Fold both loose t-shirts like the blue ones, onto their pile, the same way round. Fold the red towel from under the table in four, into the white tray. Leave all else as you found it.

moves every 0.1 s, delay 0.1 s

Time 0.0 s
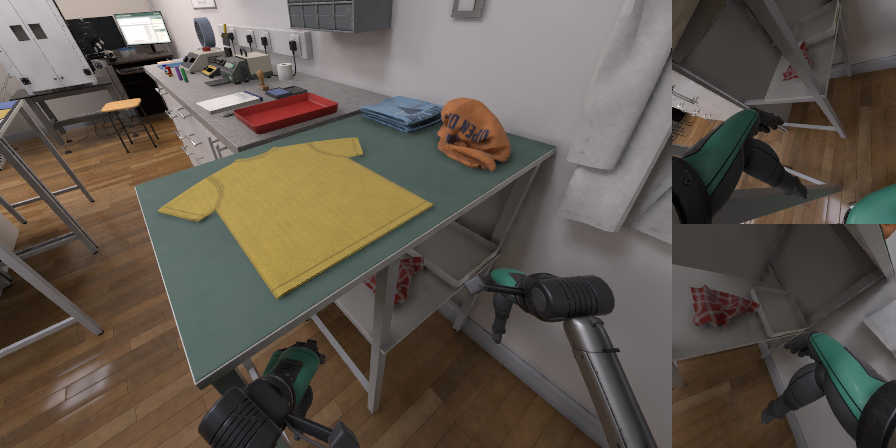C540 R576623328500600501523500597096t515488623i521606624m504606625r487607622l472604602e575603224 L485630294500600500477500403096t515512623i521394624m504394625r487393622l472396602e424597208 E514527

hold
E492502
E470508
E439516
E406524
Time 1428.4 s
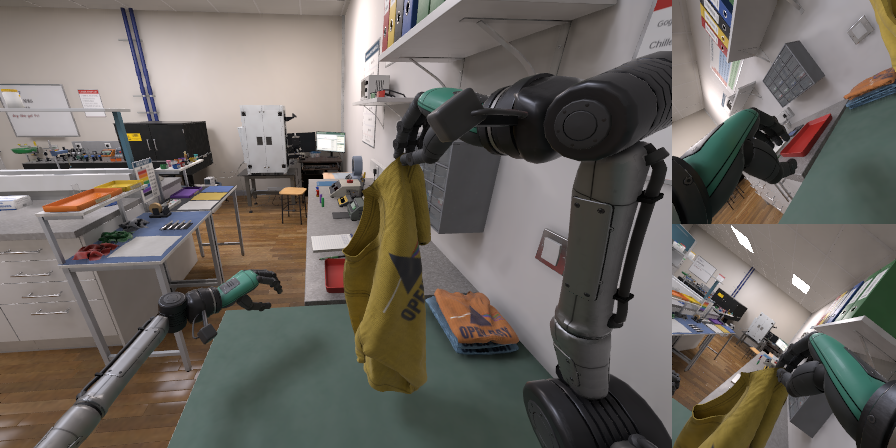C523 R528513347477570567477429566000t516548621i522559625m504557623r488554622l473556609e572576297 L461608393551571549448570451030t515476624i521431625m504430625r488430621l473428609e423585277 E495522

Le487489502
Le488488503
Le491490503
hold
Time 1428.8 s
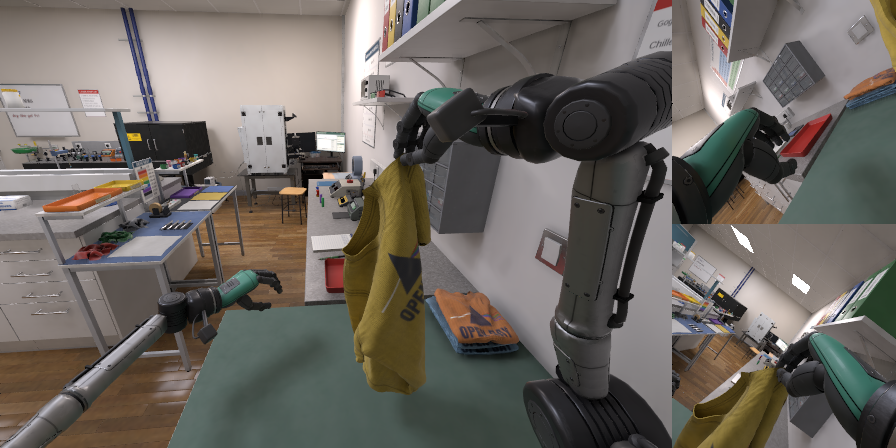C523 R528513347477570567477429566000t516548621i522559625m504557623r488554622l473556609e572577297 L461608393551571549448571451030t515476624i521431625m504430625r488430621l473428609e418580278 E495522

hold
hold
L504492491495499494500t500503500i500497500m500497500r500497500l500497500
L508485483491497489500
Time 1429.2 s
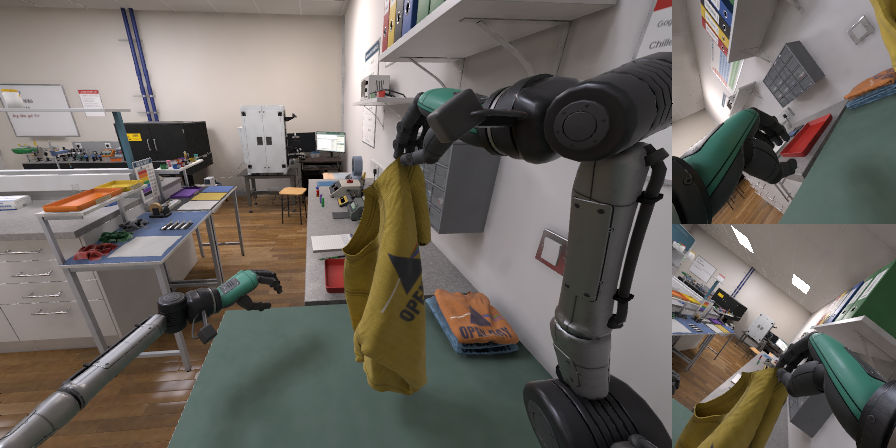C523 R528513347477570567477429566000t516548621i522559625m504557623r488554622l473556609e572577297 L461607392553570547451571449031t515476624i521430625m504430625r488430621l473428609e415579277 E495522

L509482479490496487500
L509481479489496487500e477498484
L510481480489497487500e478494486
L510482481490497487500e481494487
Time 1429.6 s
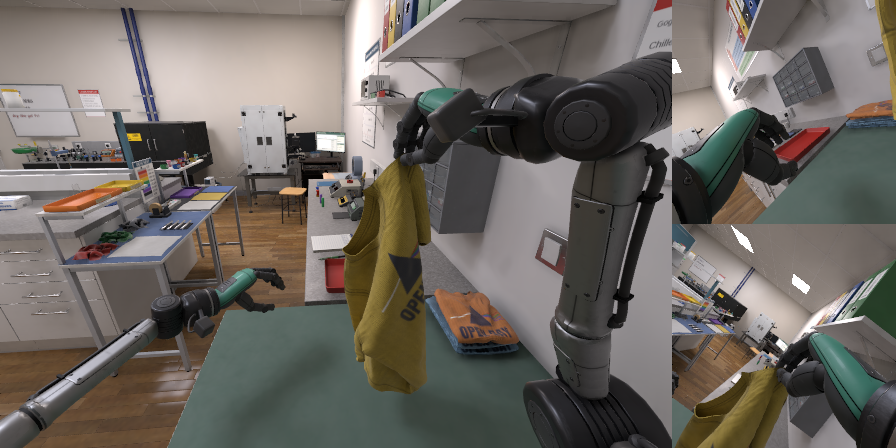C523 R528513347477570567477429566000t516548621i522559625m504557623r488554622l473556609e572577298 L465599384562567541467570437036t515478624i521428625m504427625r488427621l473426609e407579271 E495522

L510483481490497487500e483496486
L509482480490496487500e485496486
L509482480489496487500e485494487
L509481480489497487500e485490489
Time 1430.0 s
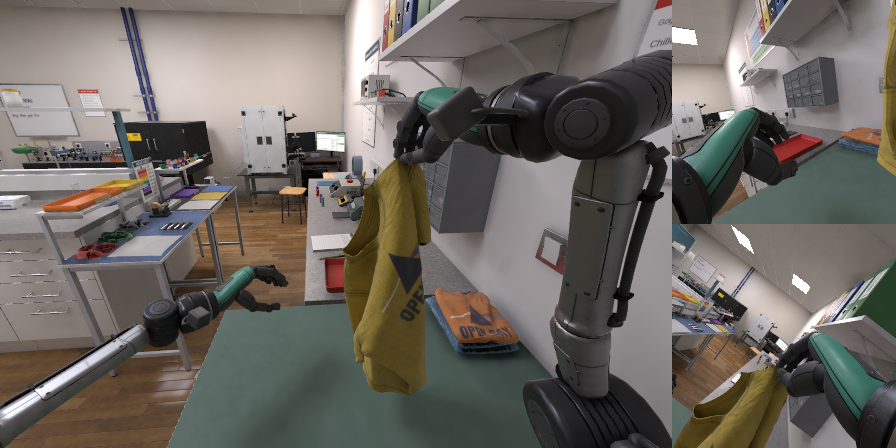C523 R528513347477570567477429566000t516548621i522559625m504557623r488554622l473556609e572576297 L471590374574558535486563424036t515478624i521428625m504427625r488427621l473426609e398576263 E495522

L509483480490497487500e486489490
L510482481490496487500e486487491
L513485483490496487500e488485495
L515488484489497487500
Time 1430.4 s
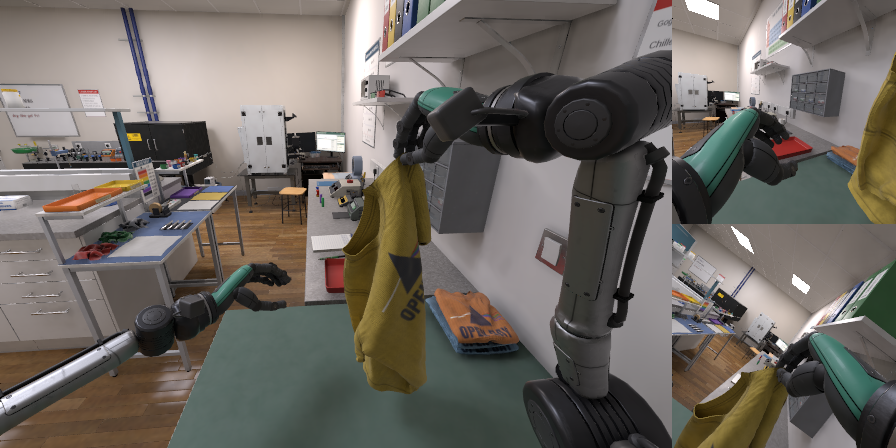C523 R528513347477570567477429566000t516548621i522559625m504557623r488554622l473556609e572576298 L476583366583547531503552415036t515478624i521428625m504427625r488427621l473426609e392570260 E495522

L515488485489497487500
L516489485490497487500
L517490484490496488500e496484503
L516490484490496488500e496481504
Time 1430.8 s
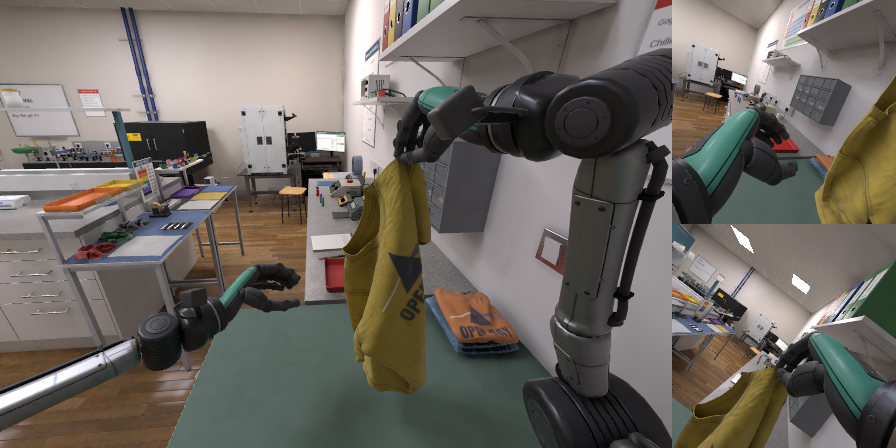C523 R528513347477570567477429566000t516548621i522559625m504557623r488554622l473556609e572576298 L483578359589535530516536408036t515478624i521428625m504427625r488427621l473426609e389563260 E495522

L515489485490497487500e497484504
L516490485489497487500e499490504
L516490485489496488500
L517489484490496488500
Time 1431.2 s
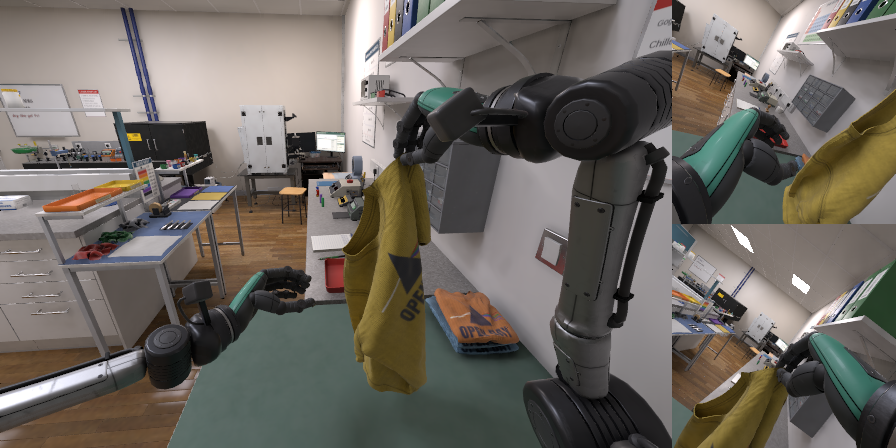C523 R528513347477570567477429566000t516548621i522559625m504557623r488554622l473556609e572576297 L489573353593523530526519405036t515478624i521428625m504427625r488427621l473426609e388559262 E495522

L517489484490497487500
L515489485491497488500
L509493491494498493500
hold
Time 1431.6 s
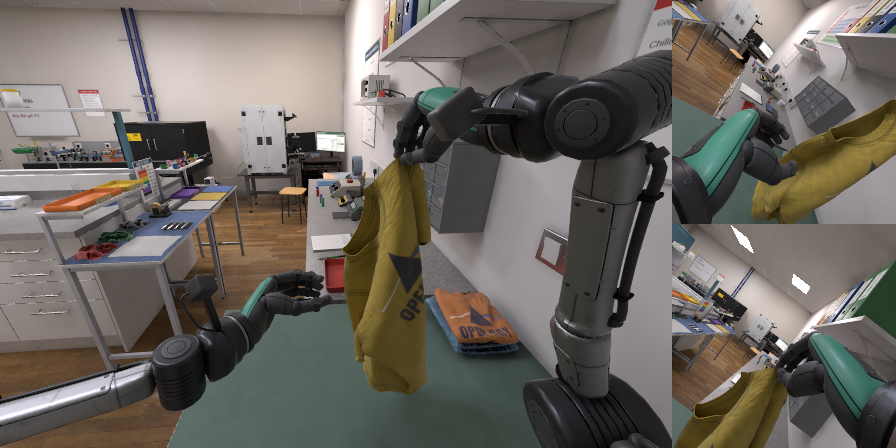C523 R528513347477570567477429566000t516548621i522559625m504557623r488554622l473556609e572576298 L496568347594510533533500406036t515479624i521428625m504427625r488427621l473426609e389559264 E495522

hold
L500500500
hold
L500500501500501500500
L498502504500507501500e499495500
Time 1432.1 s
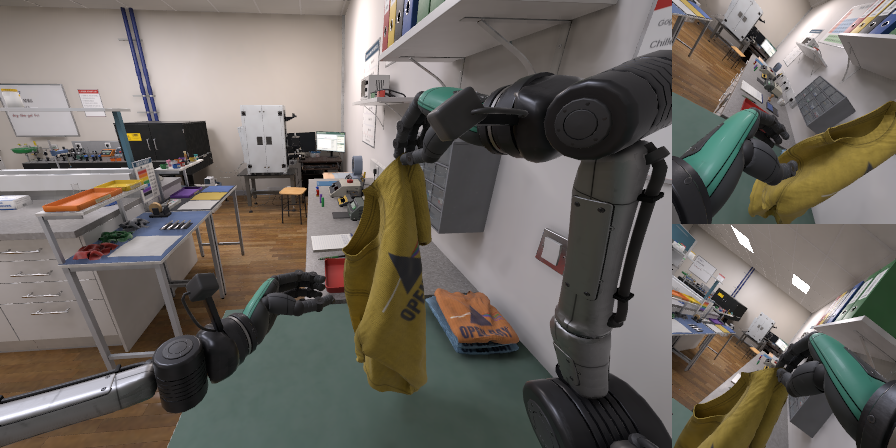C523 R528513347477570567477429566000t516548621i522559625m504557623r488554622l473556609e572576297 L496568347594510533533500406036t515479624i521428625m504427625r488427621l473426609e389559263 E495522

L496504507500512501500e498492500
L495506508500514501500e499495500
L495506508500515501500e501502501
L496506508500515502500
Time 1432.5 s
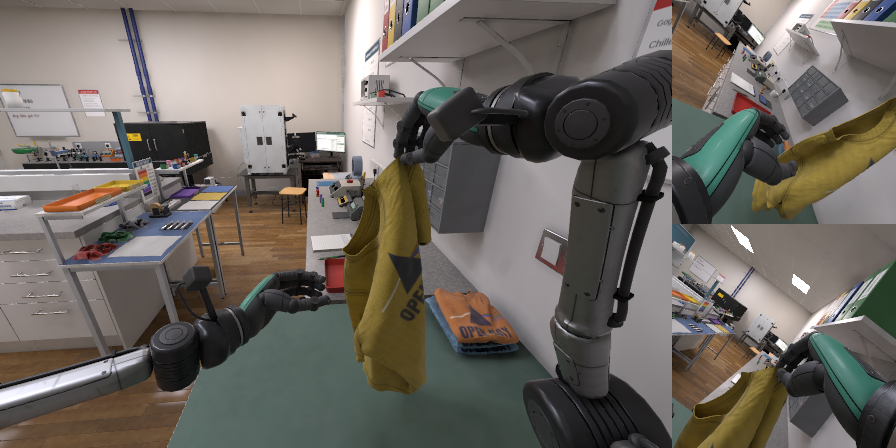C523 R528513347477570567477429566000t516548621i522559625m504557623r488554622l473556609e572576297 L495570349598511519519500402036t515479624i521428625m504427625r488427621l473426609e389557264 E495522

L496507509500515502500
L496505509500515501500e511523503
L496506508500514501500e514524505
L496506508500514502500e516521508
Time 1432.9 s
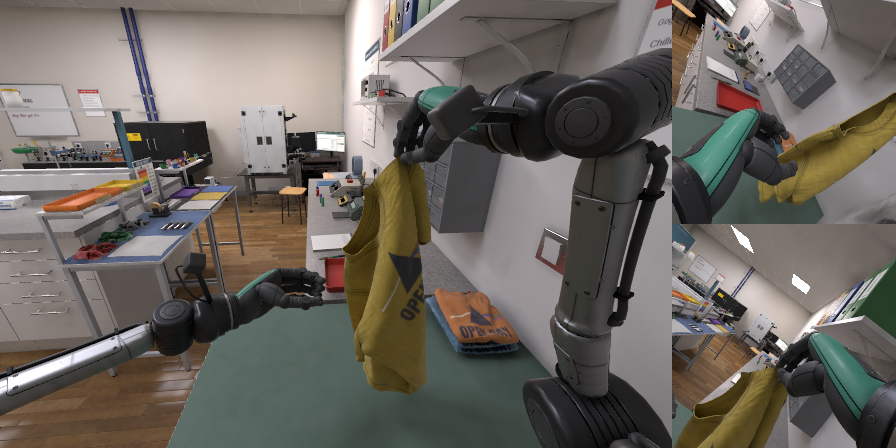C523 R528513347477570567477429566000t516548621i522559625m504557623r488554622l473556609e572576298 L494573352599513496496500400036t515479624i521428625m504427625r488427621l473426609e392564265 E495522

L496505507500513502500e516516510
L498503504500508501500
hold
hold
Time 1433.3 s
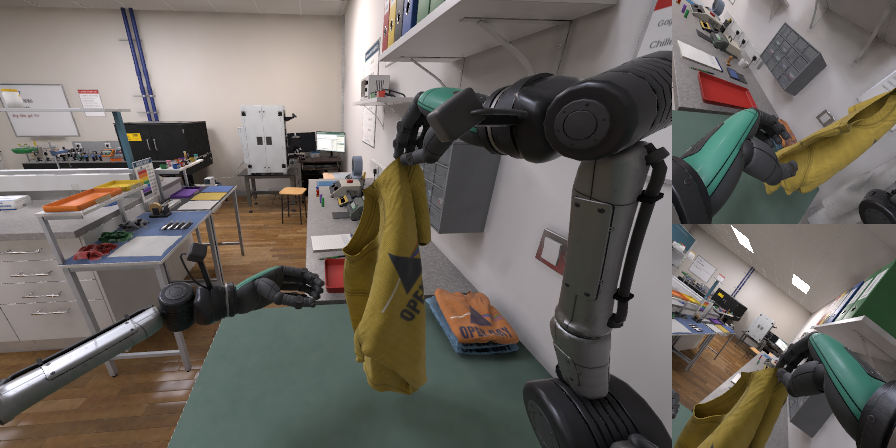C523 R528513347477570567477429566000t516548621i522559625m504557623r488554622l473556609e572576297 L492575354596515478478500402036t515479624i521428625m504427625r488427621l473426609e398571268 E495522

hold
hold
L500499500e504510498
Le509521495
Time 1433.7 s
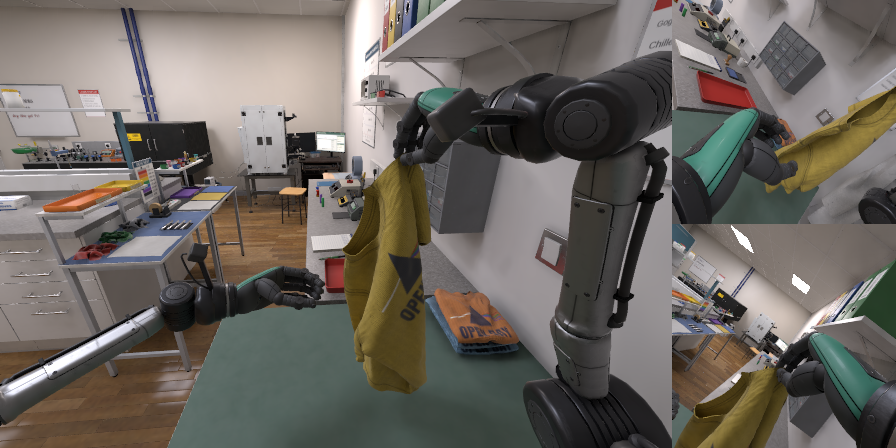C523 R528513347477570567477429566000t516548621i522559625m504557623r488554622l473556609e572576298 L492575354596515478478500402036t515479624i521428625m504427625r488427621l473426609e398570268 E495522

Le513526494
Le515526494
L500499500e518526495
Le522527495
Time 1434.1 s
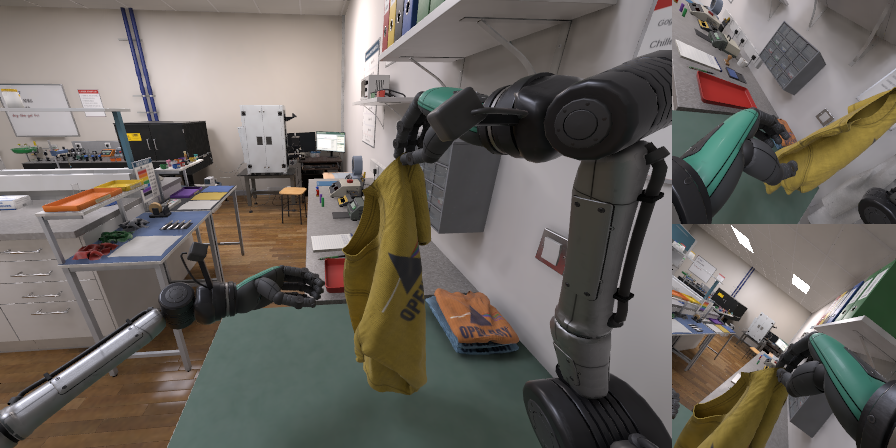C523 R528513347477570567477429566000t516548621i522559625m504557623r488554622l473556609e572576297 L492575354596516478478500402036t515479624i521428625m504427625r488427621l473426609e403580266 E495522

Le525527495
Le529526495
L500499500e533525496
Le536522497
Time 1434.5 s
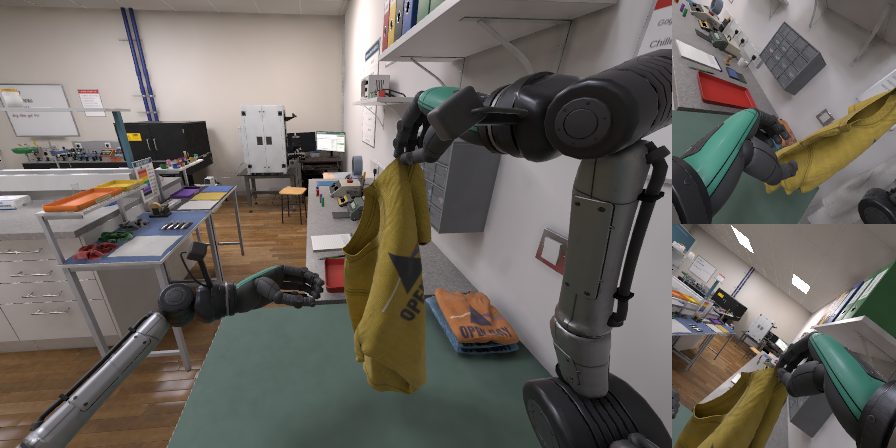C523 R528513347477570567477429566000t516548621i522559625m504557623r488554622l473556609e572576297 L492575354596515478478499402036t515479624i521428625m504427625r488427621l473426609e418595263 E495522

L501500500501500500500e539520498
L501499500e542516499
L500500500e534511500
L500500500500500500500e517504500
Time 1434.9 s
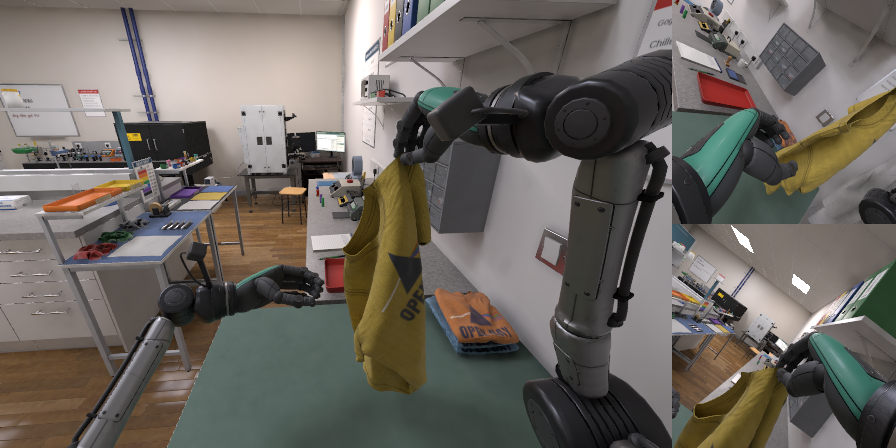C523 R528513347477570567477429566000t516548621i522559625m504557623r488554622l473556609e572576298 L492575354596515478478500402036t515479624i521428625m504427625r488427621l473426609e434602263 E495522

hold
hold
hold
hold
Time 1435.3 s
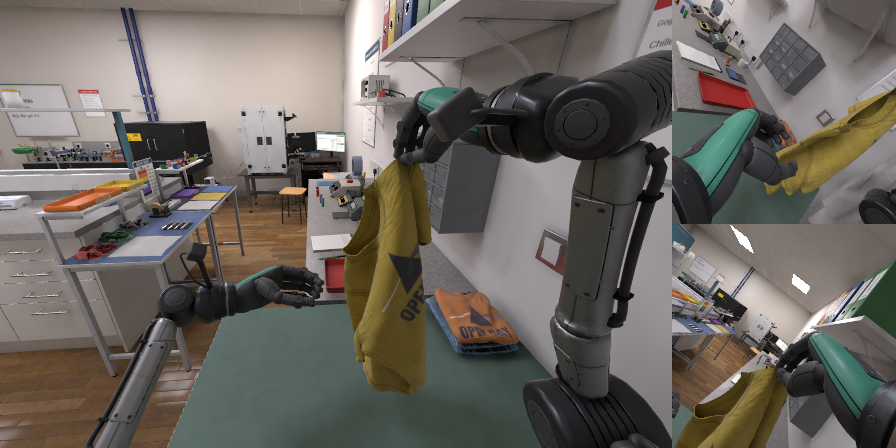C523 R528513347477570567477429566000t516548621i522559625m504557623r488554622l473556609e572576297 L492575354596515478478500402036t515479624i521428625m504427625r488427621l473426609e435602263 E495522

hold
hold
L505498499500494499500e496504492
L510497499500488498500e492507485
L512497498500486498500e491507484
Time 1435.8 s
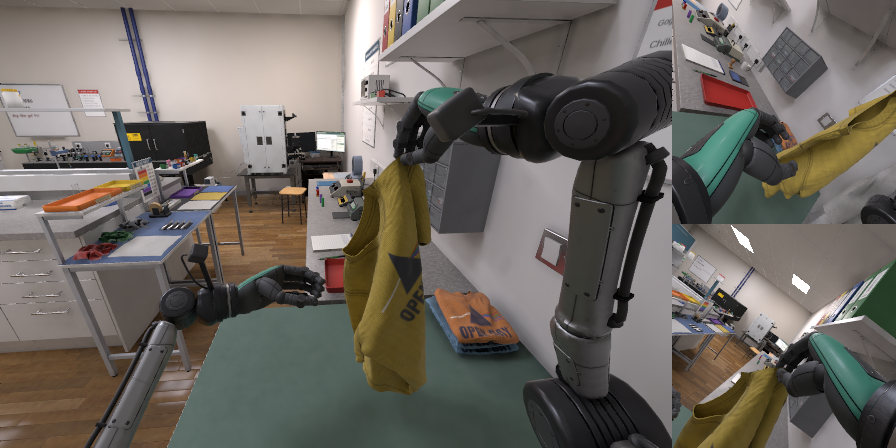C523 R528513347477570567477429566000t516548621i522559625m504557623r488554622l473556609e572576297 L493575354598515484484500401036t515479624i521428625m504427625r488427621l473426609e434602261 E495522

L512497498500486499500e492506486
L513497499500486498500e499507487
L513497499500487498500
L513497499500487498500e508507488
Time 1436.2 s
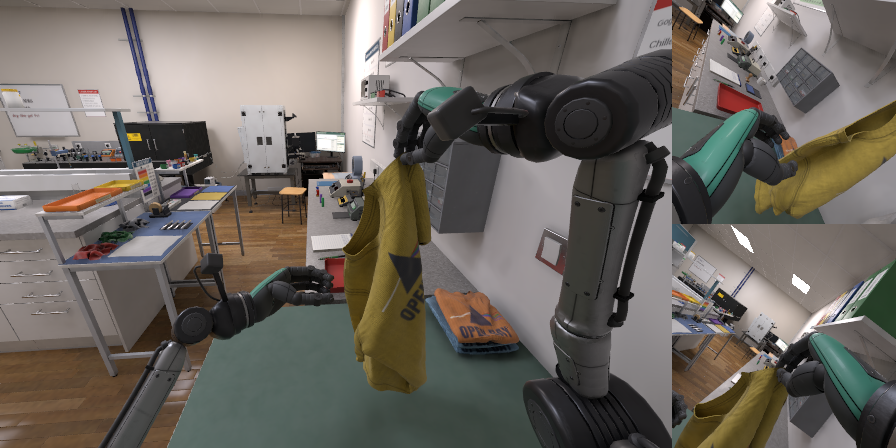C523 R528513347477570567477429566000t516548621i522559625m504557623r488554622l473556609e572576298 L499573355599512505505500400036t515479624i521428625m504427625r488427621l473426609e432605255 E495522

L513496500500487498500e507505491
L515497500500492499500e503501498
L517499501e499498505
L517500502e497496509
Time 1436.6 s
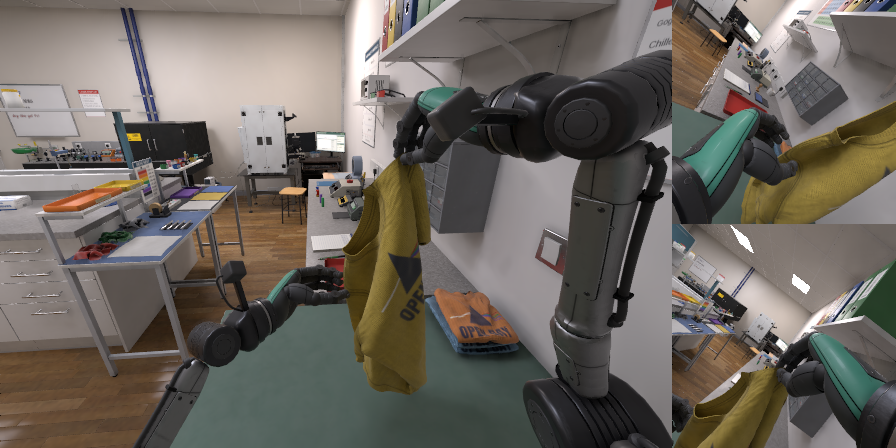C523 R528513347477570567477429566000t516548621i522559625m504557623r488554622l473556609e572576298 L506572356598510519519500402036t515479624i521428625m504427625r488427621l473426609e434607253 E495522

L516501502e497496508
L510500501e498497505
Le499499502
hold
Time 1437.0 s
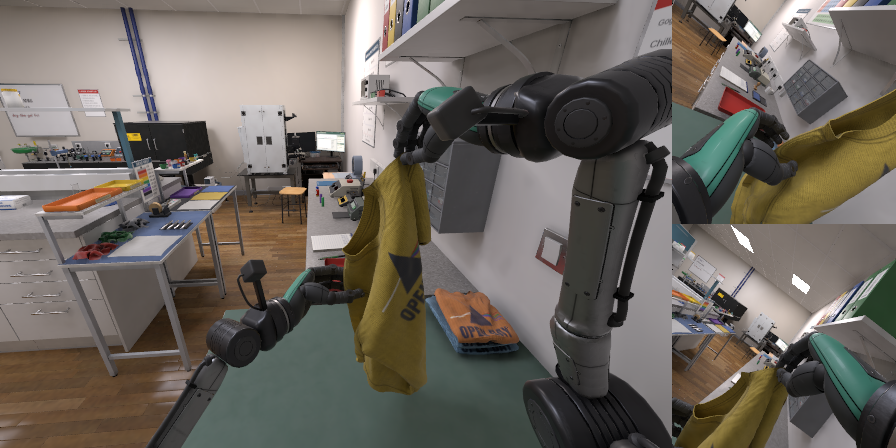C523 R528513347477570567477429566000t516548621i522559625m504557623r488554622l473556609e572576297 L511572356598510519519500402036t515479624i521428625m504427625r488427621l473426609e433606255 E495522

hold
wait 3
Lt500498500m500501500r500501500l500501500
Lm500501500r500502500l500502500
Lt500492499i500502500m500502500
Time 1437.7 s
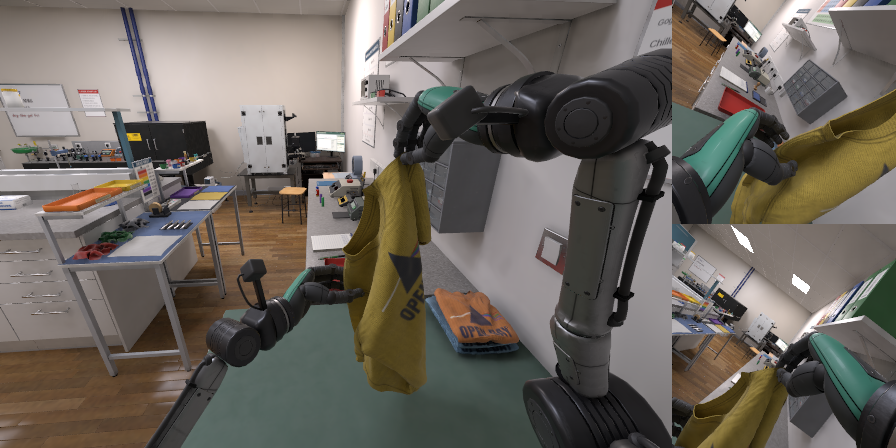C523 R528513347477570567477429566000t516548621i522559625m504557623r488554622l473556609e572576298 L511572356598510519519500402035t515478624i521428625m504428625r488428621l472426609e433606255 E495522

Lt500499500m500502500
Lt500496499m500501500r500501500
Lt500503500i500500501
Lt500499500i500500501r500503500l500503500
Lt501493499i500504499m500502499
Lt500499501i500504500m500503501
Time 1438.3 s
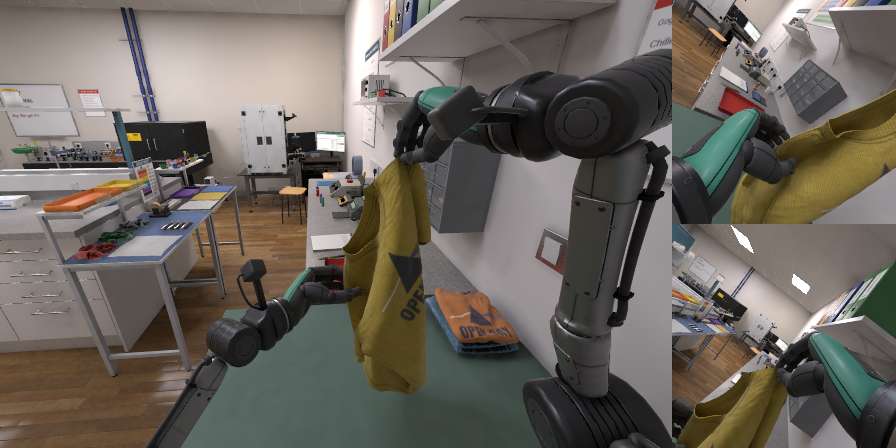C523 R528513347477570567477429566000t516548621i522559625m504557623r488554622l473556609e572576298 L511572356598510519519500402030t515474624i521429626m504430625r488430621l472428609e433606255 E495522

Lt500497500i500505499m500502500
Lt499503501i500499500m500500501l500501500
L501500500i500499500m500501500r500503500l500503500
Lt500496499i500502500m500502500
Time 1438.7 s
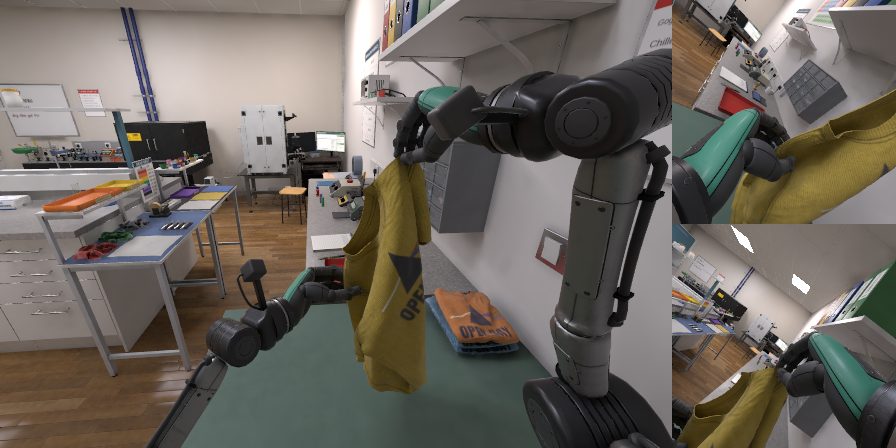C523 R528513347477570567477429566000t516548621i522559625m504557623r488554622l473556609e572576298 L511572356598510519519500402024t515472624i521433625m504432625r488432621l472431609e433606255 E495522

Lt500499500i500500501m500502500r500501500
Lt500499500i500499500r500501500
Lt500494499i500503499m500502499
Lt500501500i500502500m500501500r500502500l500502500
Lt501494498i500505499m500502499r500502500
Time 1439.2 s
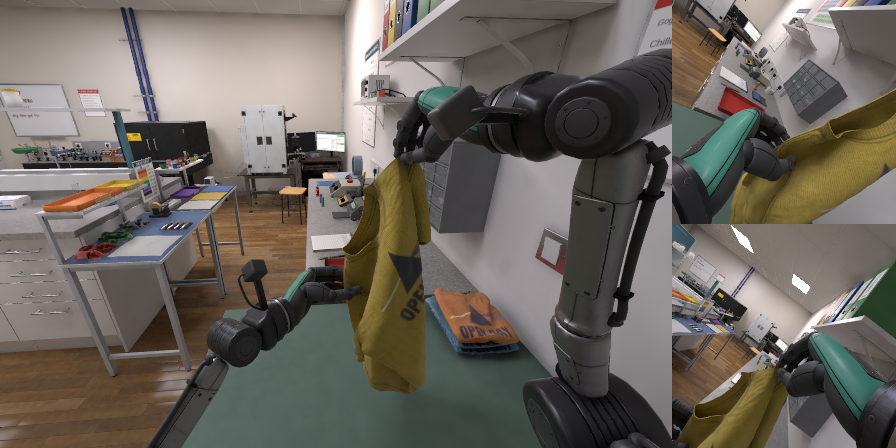C523 R528513347477570567477429566000t516548621i522559625m504557623r488554622l473556609e572576298 L511572356598510519519500402018t515468624i521435625m504434625r488435621l472433609e433606255 E495522

Lt500501501i500501501m500503501r500502500
Lt500498500i500501500m500501500r500504500l500503500
Lt501491498i500504499m500502499l500504500
Lt501484495i500509497m500505498r500504500l500504500
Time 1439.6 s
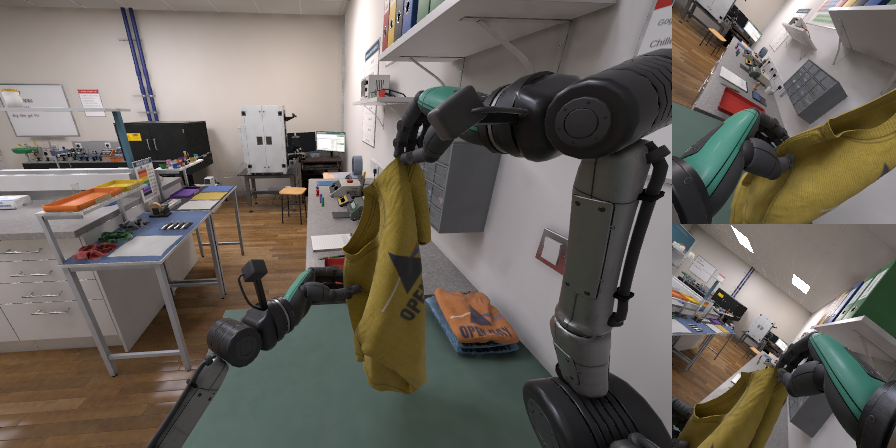C523 R528513347477570567477429566000t516548621i522559625m504557623r488554622l473556609e572576298 L511572356598510519519500402016t515467624i521437625m504437625r488438621l472435609e433606255 E495522

hold
Lt501488495i500507498m500504499l500502500
Lt501489495i499508498m500503499r500502500l500502500
Lt502486494i499510497m500504499
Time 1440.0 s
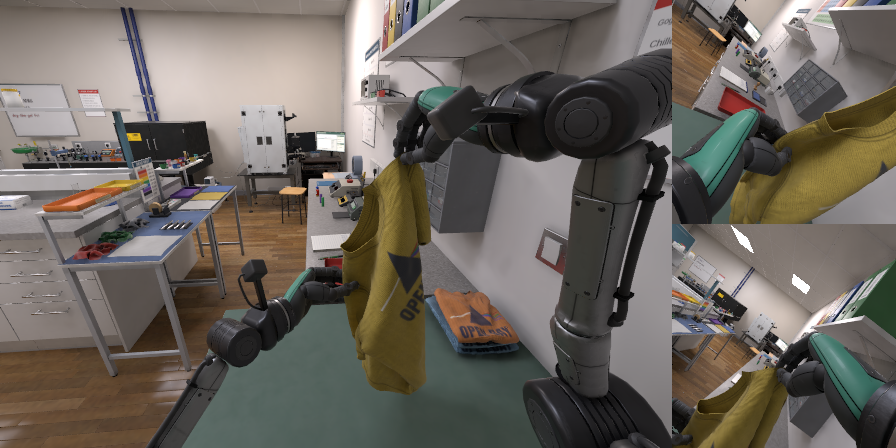C523 R528513347477570567477429566000t516548621i522559625m504557623r488554622l473556609e572576298 L511572356598510519519500402000t516456620i521442624m504441623r488442621l472440609e433606255 E495522

Lt502485493i499511496m500504499r500502500l500502500
L501499500i500512496r500502500
Lt502484493m500504499r500502500l500502500
hold
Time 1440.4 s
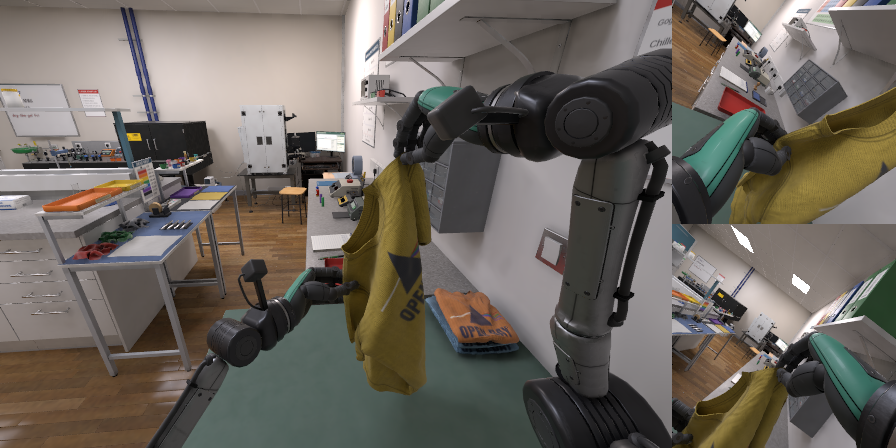C523 R528513347477570567477429566000t516548621i522559625m504557623r488554622l473556609e572576298 L511572356598510519519500402000t516454620i521442624m504444623r488444621l472442609e434606255 E495522

Li498513495r500502500l500502500
Lt502484493i498514495m501505499
Lt502483492l500502500
Li499515494r500501500
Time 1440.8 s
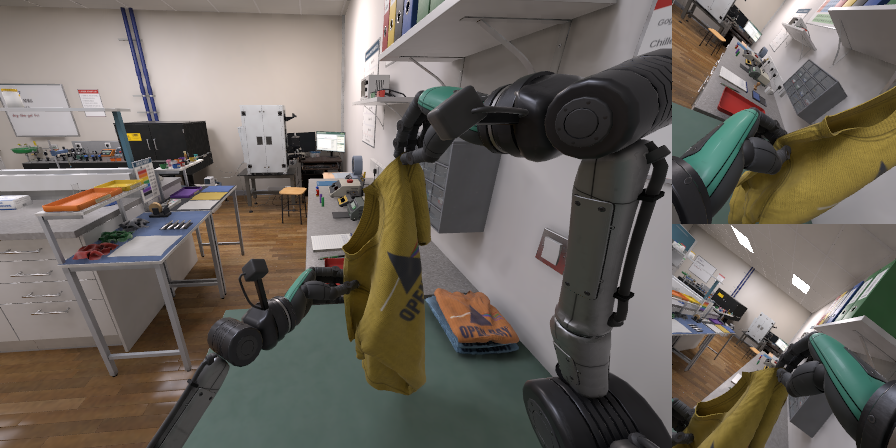C523 R528513347477570567477429566000t516548621i522559625m504557623r488554622l473556609e572576298 L511572356598510519519500402000t515454621i521442625m504444624r488446621l472444610e434606255 E495522

Lr500501500
Lt503482491i499515494l500501500
Lr500501500
hold
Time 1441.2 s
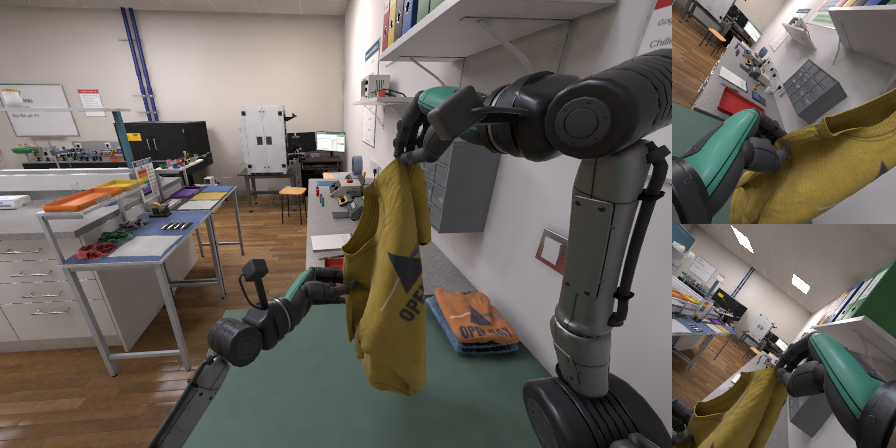C523 R528513347477570567477429566000t516548621i522559625m504557623r488554622l473556609e572576298 L511572356598510519519500402000t515454621i520442625m504445624r488447621l472446610e434606255 E495522

Lm500505497
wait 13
R504498501 L493494499503499506500
R507498502 L486488498507498513500
R508498503499499500500 L483486498509498516500
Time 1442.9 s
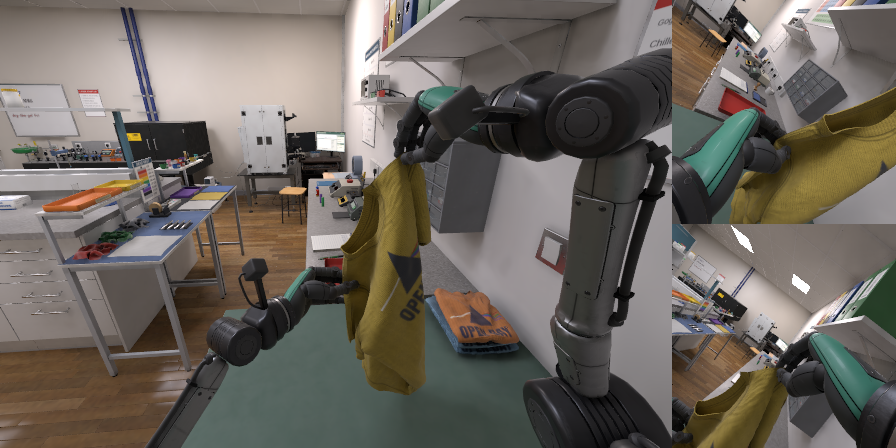C523 R529512347477570567477429566000t516548621i522559625m504557623r488554622l473556609e572576298 L510571356597513520520503402000t515454621i520442625m504445624r488448621l472446610e433605255 E495522

R508498503 L483486498509498516500
R509497503 L484486498508498516500
R509497502 L484486498508499516500
R509500503 L484484497508499515500
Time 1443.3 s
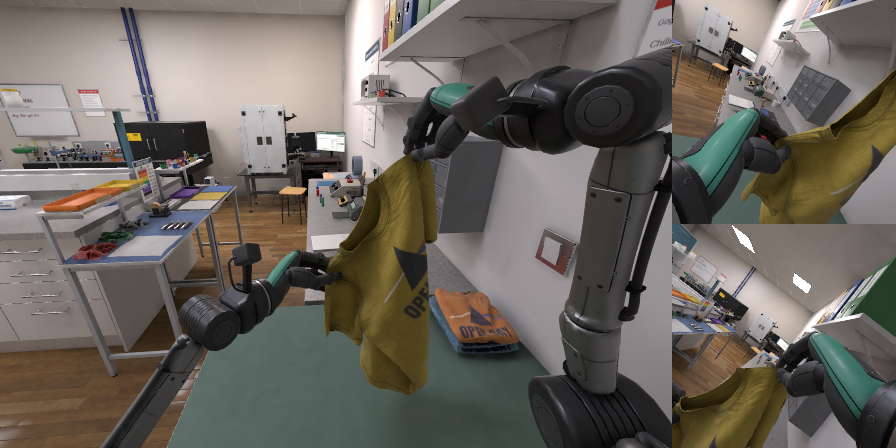C523 R533512348476571566476430567000t516548621i522559625m504557623r488554622l473556609e574576298 L502566356591534526520520404000t515454621i520442625m504445624r488448621l472446610e426602259 E495522

R509503504 L484482497508498515500
R509504504 L484481497509498516500
R509504504 L484480497509499516500
R509504504 L484480496508499516500
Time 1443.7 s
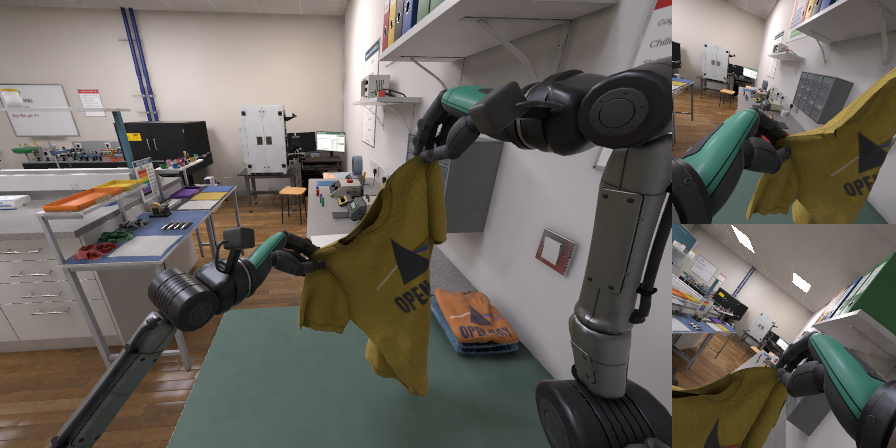C523 R537512350476571566476430567000t517548621i522559625m504557623r488554622l473556609e575577296 L495559355580550534516536408000t515454621i520442625m504445624r488448621l472446610e418596262 E495522

R509504503 L484480496508498515500
R507506504 L486479496508498515500i500516494
R505507504 L488478496508499516500
R504508504 L490477496509499516500
